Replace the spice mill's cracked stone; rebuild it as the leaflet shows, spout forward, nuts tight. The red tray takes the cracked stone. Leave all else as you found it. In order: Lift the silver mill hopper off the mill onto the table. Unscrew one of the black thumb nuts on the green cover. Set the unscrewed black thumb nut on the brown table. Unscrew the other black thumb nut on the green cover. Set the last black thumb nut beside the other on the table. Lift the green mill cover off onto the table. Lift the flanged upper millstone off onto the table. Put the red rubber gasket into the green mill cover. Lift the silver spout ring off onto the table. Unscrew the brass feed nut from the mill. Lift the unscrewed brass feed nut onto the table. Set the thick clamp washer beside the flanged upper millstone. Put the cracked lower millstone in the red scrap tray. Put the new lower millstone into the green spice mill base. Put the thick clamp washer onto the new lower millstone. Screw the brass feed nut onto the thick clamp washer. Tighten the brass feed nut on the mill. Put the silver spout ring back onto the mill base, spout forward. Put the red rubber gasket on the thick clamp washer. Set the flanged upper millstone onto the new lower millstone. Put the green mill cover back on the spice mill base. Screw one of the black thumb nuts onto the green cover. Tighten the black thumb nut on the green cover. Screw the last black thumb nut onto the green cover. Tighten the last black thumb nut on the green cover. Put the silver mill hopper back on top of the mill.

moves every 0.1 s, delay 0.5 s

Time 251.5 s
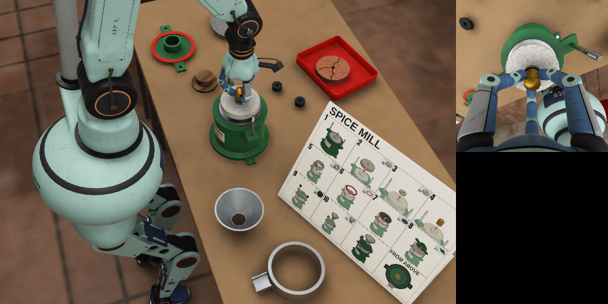C555 R506774486500600500426500433020t500482645i516509645m484508644e452646468

Rt500504499i494497498m505498498
R500499500500499500500t500499500i501501500m499500500
R500499500500498500500t500497500i502502500m498501500
R500500500500495500500
R500500499500478500500
R500500499500460500500
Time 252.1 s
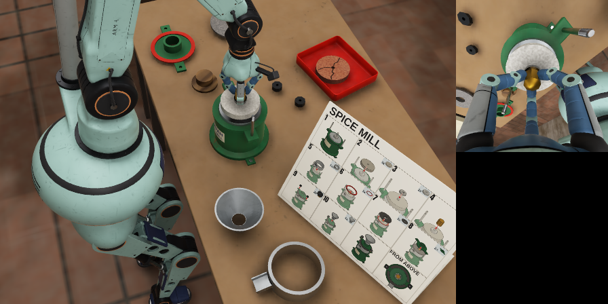C555 R506774486500600500411500455021t500481645i517509645m484508645e452646468

R500500500500452500500
R499500500500449500500
R499500499500448500500
R500500499500448500500i501500500m498501500
